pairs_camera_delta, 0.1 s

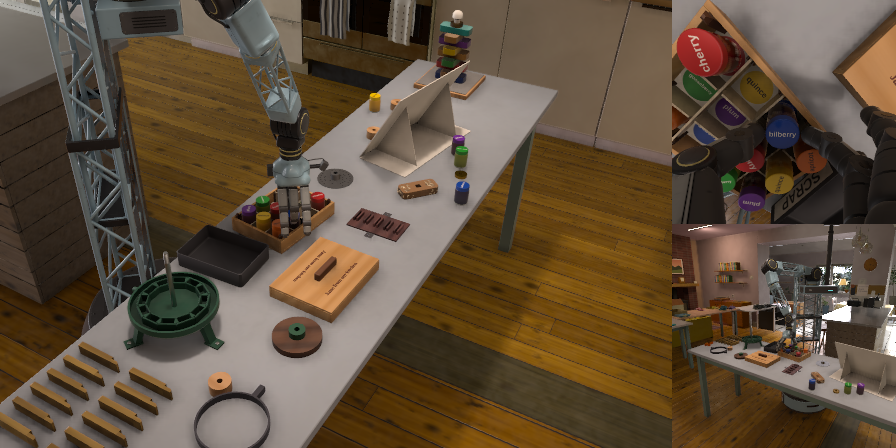R -123 -36 1935, -1 83 56, 16 55 -82, 43, tips 0 -35 176, 30 95 176, 0 31 178, -30 95 176. Base. Camera 1194, 1 -81 -59

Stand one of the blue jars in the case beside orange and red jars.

position x=+0 y=-18 z=-14 rotation rx=+0.0 ry=+0.5 rz=+0.4 grip=+7 thumb thumb_x=+0 thumb_y=-3 thumb_z=+0 index index_x=+0 index_y=+11 index_z=-6 middle middle_x=+0 middle_y=+4 middle_z=+0 ring ring_x=+0 ring_y=+13 ring_z=-7 | base forward=+0 left=+0 turn_left=+0.0
